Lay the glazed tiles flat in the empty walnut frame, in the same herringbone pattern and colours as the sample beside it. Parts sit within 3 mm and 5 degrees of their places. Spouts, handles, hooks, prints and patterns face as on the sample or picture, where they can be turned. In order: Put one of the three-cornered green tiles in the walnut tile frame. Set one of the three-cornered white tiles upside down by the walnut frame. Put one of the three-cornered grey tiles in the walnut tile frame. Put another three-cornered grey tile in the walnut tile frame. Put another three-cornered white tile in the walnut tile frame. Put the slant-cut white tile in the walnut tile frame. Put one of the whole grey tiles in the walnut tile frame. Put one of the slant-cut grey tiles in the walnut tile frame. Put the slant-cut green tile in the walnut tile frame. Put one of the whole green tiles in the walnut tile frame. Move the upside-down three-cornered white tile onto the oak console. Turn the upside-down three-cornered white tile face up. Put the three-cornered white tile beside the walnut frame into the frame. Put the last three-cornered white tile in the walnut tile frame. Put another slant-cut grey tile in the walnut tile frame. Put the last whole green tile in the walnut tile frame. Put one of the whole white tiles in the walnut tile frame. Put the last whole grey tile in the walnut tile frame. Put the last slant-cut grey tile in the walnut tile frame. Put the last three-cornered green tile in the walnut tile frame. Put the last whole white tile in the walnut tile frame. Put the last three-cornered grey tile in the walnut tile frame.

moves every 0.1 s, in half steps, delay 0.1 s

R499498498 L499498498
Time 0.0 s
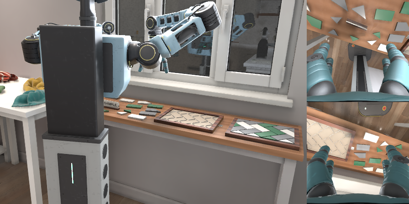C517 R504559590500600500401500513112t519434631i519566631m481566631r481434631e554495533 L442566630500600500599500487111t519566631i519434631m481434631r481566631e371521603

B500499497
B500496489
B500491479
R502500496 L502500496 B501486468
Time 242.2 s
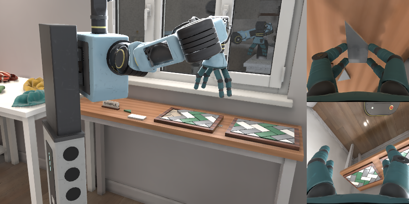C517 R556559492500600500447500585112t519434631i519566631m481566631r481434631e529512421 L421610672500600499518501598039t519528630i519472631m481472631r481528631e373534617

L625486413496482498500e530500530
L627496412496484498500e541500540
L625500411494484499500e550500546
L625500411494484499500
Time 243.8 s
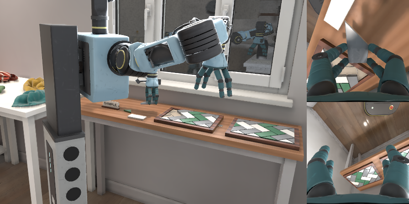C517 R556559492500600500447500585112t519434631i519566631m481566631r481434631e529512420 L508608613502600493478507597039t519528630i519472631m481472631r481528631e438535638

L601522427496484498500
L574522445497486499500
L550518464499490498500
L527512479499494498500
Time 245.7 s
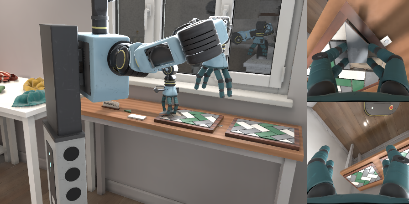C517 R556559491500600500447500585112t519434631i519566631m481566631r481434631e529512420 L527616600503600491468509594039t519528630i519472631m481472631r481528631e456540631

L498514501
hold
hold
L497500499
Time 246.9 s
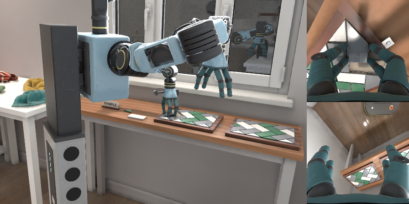C517 R556559491500600500447500585112t519434631i519566631m481566631r481434631e529512420 L527618600503600491468509594046t519532631i519469631m481469631r481531631e456541631

Li500498500
hold
hold
Lt500501500
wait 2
L497492499
L496484501499502498500
L486470505501508497500
L473462511503518498500
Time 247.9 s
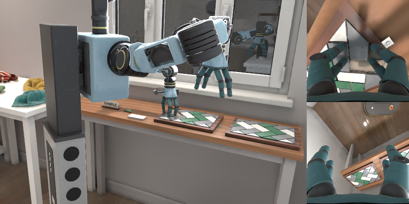C517 R556559491500600500447500585112t519434631i519566631m481566631r481434631e529512420 L526617600503600491468510594050t519533631i519467631m481467631r481533631e455540631

L447468521503532498500
L420482532506546498500
L394494543506554498500e410480531
L377498547506558498500
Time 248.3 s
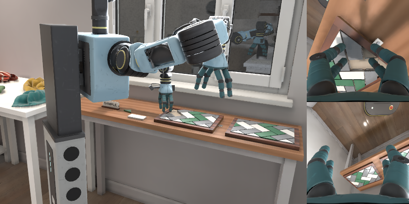C517 R556559491500600500447500585112t519434631i519566631m481566631r481434631e529512420 L515612605503600494492507599050t519533631i519467631m481467631r481533631e444537636

L368500551506558501500
L365500550506558501500
L364506553507558503500
L366510552506558501500
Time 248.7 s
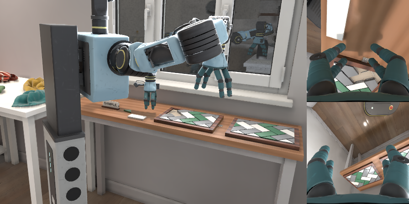C517 R556559492500600500447500585112t519434631i519566631m481566631r481434631e529512420 L495612612503600496522504597050t519533631i519467631m481467631r481533631e421535639

L375516548507558503500
L390520540507556503500
L416520530505548504500
L444518521504536502500
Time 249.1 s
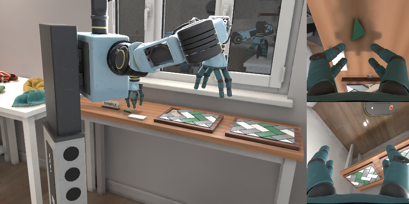C517 R556559492500600500447500585112t519434631i519566631m481566631r481434631e529512420 L475615621501600499553500585050t519533631i519467631m481467631r481533631e401535635

L469510511
L486504505501508502500
hold
hold
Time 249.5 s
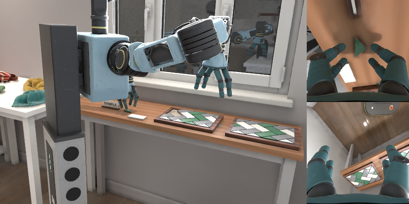C517 R556559492500600500447500585112t519434631i519566631m481566631r481434631e529512421 L469616623500600500563500577050t519533631i519467631m481467631r481533631e398535634

hold
L500512500t500488501i500512500m500512500r500488500
L500522500
L497532499t500488500i500512500m500512500r500488500
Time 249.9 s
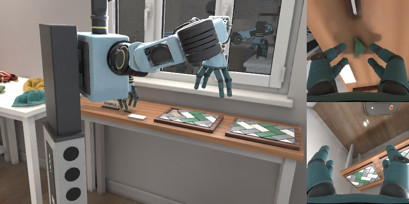C517 R556559492500600500447500585112t519434631i519566631m481566631r481434631e529512421 L469618623500600500563500577034t519525632i519475631m481475631r481526632e399536634

L497532499t500496499i500506499m500506499r500493499
L499526498t500497500i500503500m500503500
L499518498t500496499i500505499m500505499r500495499
L500510500t500499500i500501500m500501500r500499500
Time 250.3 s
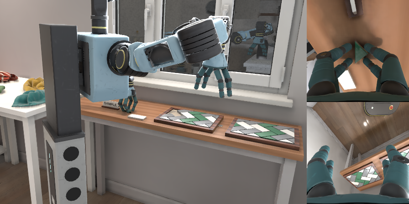C517 R556559492500600500447500585112t519434631i519566631m481566631r481434631e529512421 L469623623500600500563500577021t519519631i519481631m481481631r481519631e400537635

hold
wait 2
Lt500496500i500504500m500504500r500496500
hold
Lt500495500i500505500m500504500r500496500
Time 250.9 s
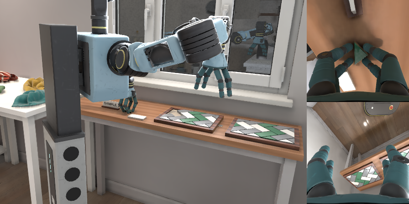C517 R556559492500600500447500585112t519434631i519566631m481566631r481434631e529512421 L469624623500600500563500578016t519516631i519484631m481484631r481516631e401537635

Lt500495500i500505500m500504500r500496500
Li500505500m500504500r500496500
Lt500501500i500499500m500499500r500498500
Lt500497499i500505498m500505498r500496498
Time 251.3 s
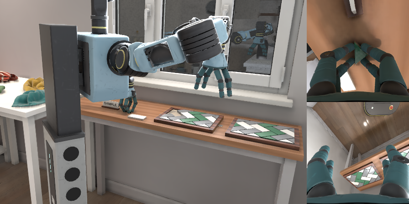C517 R556559492500600500447500585112t519434631i519566631m481566631r481434631e529512421 L469623623500600500563500578011t519514631i519486631m481486631r481514631e401537635

Lt500494497i500510496m500510496r500491496
Lt500491496i500514494m500514494r500488494
Lr500488495
Li500512495m500512495
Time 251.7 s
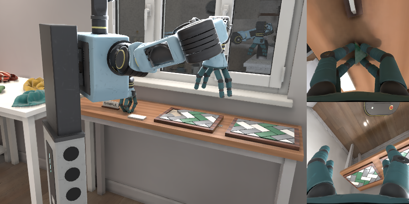C517 R556559492500600500447500585112t519434631i519566631m481566631r481434631e529512421 L469624623500600500563500578008t519512630i519488631m481487630r481512630e401537635

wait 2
L497492499
L499484498500504500500
L512470497498514501500
L530460492498530501500
L563458486494552502500
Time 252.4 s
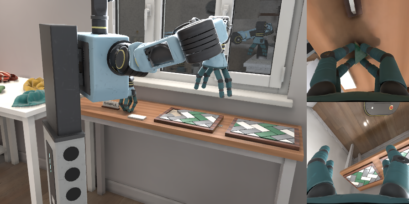C517 R556559492500600500447500585112t519434631i519566631m481566631r481434631e529512421 L470620623500600499567501575008t519512630i519488631m481487630r481512630e402536635

L595462480492574503500e600488527
L626470473488586501500
L645478468490592499500
L656486463488594496500
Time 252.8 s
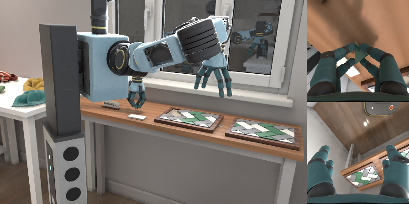C517 R556559492500600500447500585112t519434631i519566631m481566631r481434631e529512421 L487615619497600495592505540008t519512630i519488631m481487630r481512630e422535639

L657492462488594496500
L647494464487592495500
L629494469486588493500
L597496476487574492500
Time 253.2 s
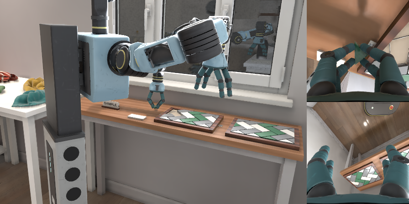C517 R556559492500600500447500585112t519434631i519566631m481566631r481434631e529512420 L514613613493599490599505485008t519512630i519488631m481487630r481512630e448536635

L565496485490556492500
L532498493496532493500
L511500498
hold
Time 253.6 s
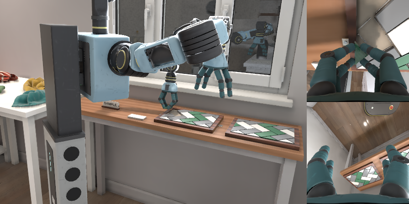C517 R556559491500600500447500585112t519434631i519566631m481566631r481434631e529512420 L525612610493599486589500455008t519512630i519488631m481487630r481512630e456538631

hold
hold
L498508501
L498516501500498500500
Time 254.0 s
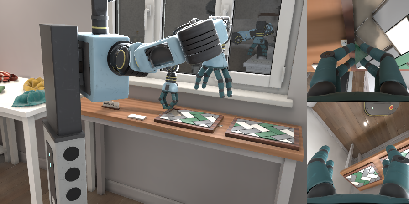C517 R556559491500600500447500585112t519434631i519566631m481566631r481434631e529512420 L525613610493599486589500454008t519512630i519488631m481487630r481512630e456538631

L498524501
L498524501500498500500
L498520501
L498514501
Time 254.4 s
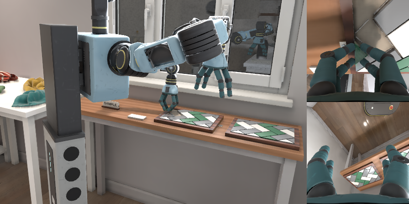C517 R556559491500600500447500585112t519434631i519566631m481566631r481434631e529512420 L525617610493599486589500455008t519512630i519488631m481487630r481512630e457540631

hold
hold
hold
Lt500495498i500509496m500509496r500492497
Lt500498500i500503499m500503499r500497499
